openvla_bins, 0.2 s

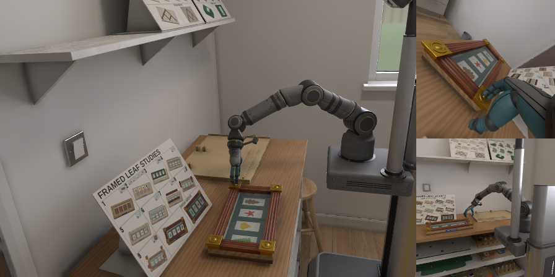R 115 156 1346, 7 93 35, -26 36 -90, 52, tips 12 7 104, 17 71 105, 3 72 104. Base. Camera 702, -7 -93 -36

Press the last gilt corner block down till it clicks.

128 129 129 128 128 128 165 128 128 128 128 128 128 129 128 128 128 128 128
